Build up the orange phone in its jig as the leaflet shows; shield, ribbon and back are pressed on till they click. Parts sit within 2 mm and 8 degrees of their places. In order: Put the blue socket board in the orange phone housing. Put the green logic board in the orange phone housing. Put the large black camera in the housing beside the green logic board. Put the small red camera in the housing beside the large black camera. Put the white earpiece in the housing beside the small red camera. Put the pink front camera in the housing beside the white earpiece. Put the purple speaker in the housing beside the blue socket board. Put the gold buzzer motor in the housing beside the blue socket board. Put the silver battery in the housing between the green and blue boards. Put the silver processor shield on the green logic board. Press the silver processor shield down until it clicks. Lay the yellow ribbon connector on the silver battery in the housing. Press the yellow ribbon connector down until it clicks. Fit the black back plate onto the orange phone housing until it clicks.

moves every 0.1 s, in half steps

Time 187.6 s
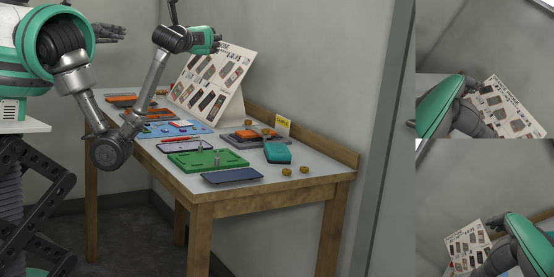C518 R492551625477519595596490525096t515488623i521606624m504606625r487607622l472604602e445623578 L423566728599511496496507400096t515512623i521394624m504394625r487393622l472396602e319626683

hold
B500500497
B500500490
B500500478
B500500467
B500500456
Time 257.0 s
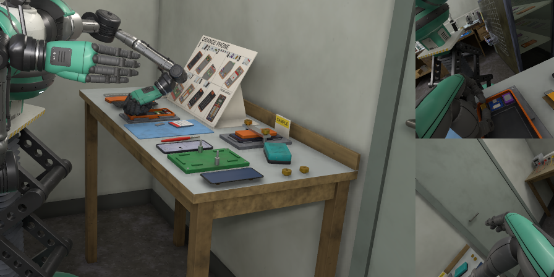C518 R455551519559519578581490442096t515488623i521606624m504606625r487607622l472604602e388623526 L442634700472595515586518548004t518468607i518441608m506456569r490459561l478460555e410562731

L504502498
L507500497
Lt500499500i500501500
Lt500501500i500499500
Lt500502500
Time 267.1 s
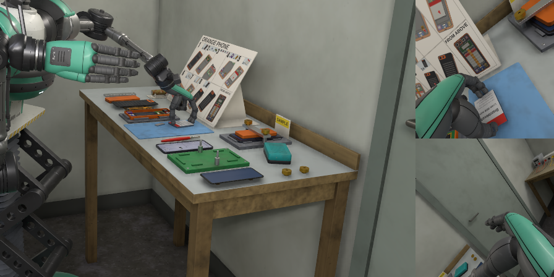C518 R455551519559519578581490442096t515488623i521606624m504606625r487607622l472604602e389623526 L485632693501600499420500441056t515487624i523415625m506417625r490460566l479461560e403561734

Lt500495500
hold
Lt501500500m500501500
Lt501494500i500504500m500503500r500500499l500500499
Lt501487499i500507500m500507499r500500497l500500497
Lt501488499i500506500m500506499l501500497
Lt501488499r500500497
L498504501t501487498i500504500m500507499r500500497l501499498
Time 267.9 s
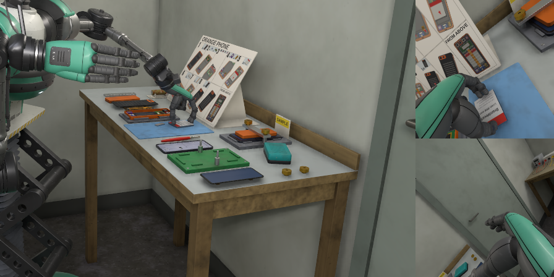C518 R455551519559519578581490442096t515488623i521606624m504606625r487607622l472604602e389623526 L485632693501600499420500441053t515486624i523419625m506417625r490460563l479461557e403561734

L500502500t501486498l500500498
L500500500t501485498i500504500m500508499r500500497l500500498
L500498500t501484498i499505500m500509499r500499497l500500498
hold
L500494500t501484497r500499498l501499498
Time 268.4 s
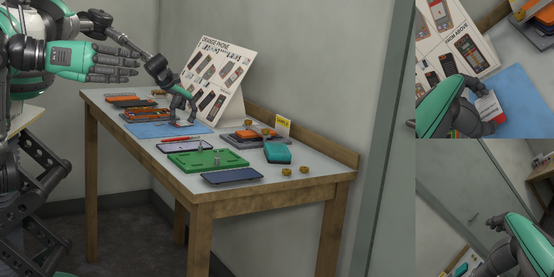C518 R455551519559519578581490442096t515488623i521606624m504606625r487607622l472604602e389623526 L485632693501600499420500441052t514485624i523419626m507416625r490460559l478460554e403561734

L500488500
L498480501500504500500r500499498l500499498
L494474502500510500500
L492474506500520500500
L490480506500530500500r500499499l500499499
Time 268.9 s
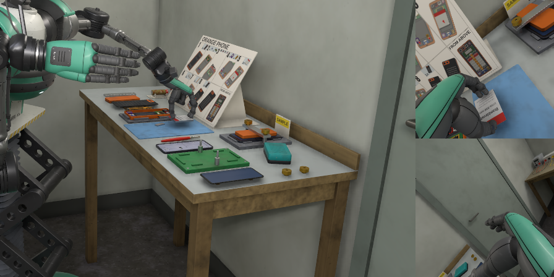C518 R455551519559519578581490442096t515488623i521606624m504606625r487607622l472604602e389623526 L484627694500600499414500449052t514484624i523418626m507416626r490459557l478459551e399560736

L488486507500538500500
L488488507500542500500
L488490507500542500500
L486490508499540498500
L486492508499540498500
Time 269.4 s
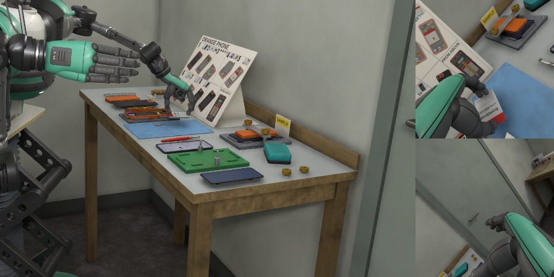C518 R455551519559519578581490442096t515488623i521606624m504606625r487607622l472604602e389623526 L481624696501600500402501481052t514484624i523418626m507416626r490458556l478458551e387559738

L486492508500540500500
L486494508500542500500
L486494508500542500500
L484494509500540500500e468502502
L484494509500540500500e475504502
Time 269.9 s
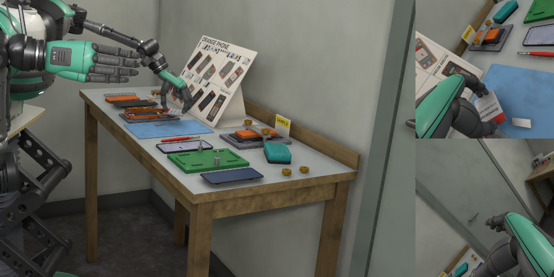C518 R455551519559519578581490442096t515488623i521606624m504606625r487607622l472604602e389623526 L477623698501600500401501517052t514484624i523418626m507416626r490458556l478458551e379559739

L486496508500542500500e478504500
L486494508500542500500
L488496507500532500500
L493498505500518500500
L498500501
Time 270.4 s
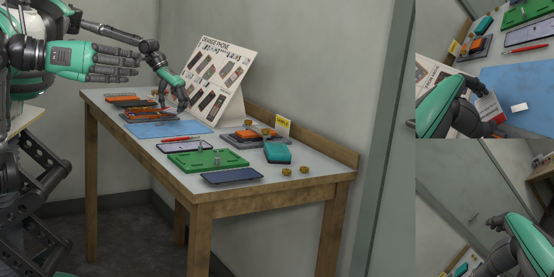C518 R455551520559519578581490442096t515488623i521606624m504606625r487607622l472604602e389623526 L474622699501600500409501541052t514484624i523418626m507416626r490458556l478458551e375559739

hold
hold
L494498502500514500500
L487496505500530500500
L484496509500540500500
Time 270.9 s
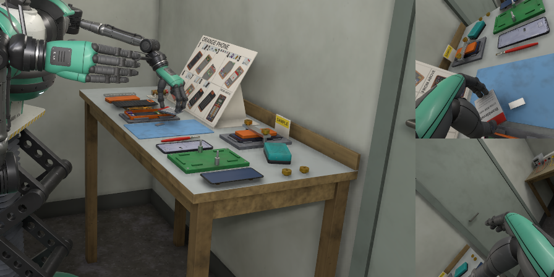C518 R455551519559519578581490442096t515488623i521606624m504606625r487607622l472604602e389623526 L473622700501600500415501553052t514484624i523418626m507416626r490458556l478458551e375559739

L484496509499542498500
L484498509500542500500
L484498509500540500500
L486498508500540500500
L487498510500542500500
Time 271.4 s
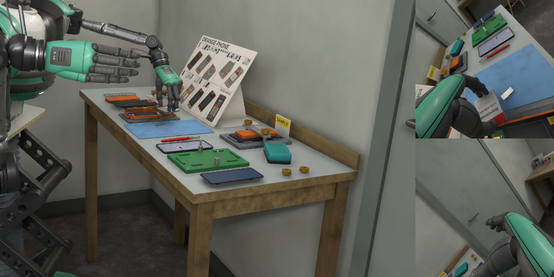C518 R455551519559519578581490442096t515488623i521606624m504606625r487607622l472604602e389623526 L469622702501600500439501579052t514484624i523418626m507416626r490458556l478458551e375559739

L486498508500542500500
L484500509500542500500
L484500509500540500500
L484500509500540500500
L484498509500542500500
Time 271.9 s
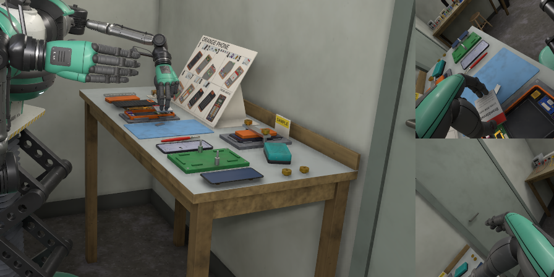C518 R455551519559519578581490442096t515488623i521606624m504606625r487607622l472604602e389623526 L465622704502600499471501596052t514484624i523418626m507416626r490458556l478458551e379559739

L486498508501542502500
L486500508501542502500
L486500508500540500500
L484500509500540500500
L484500509500540500500
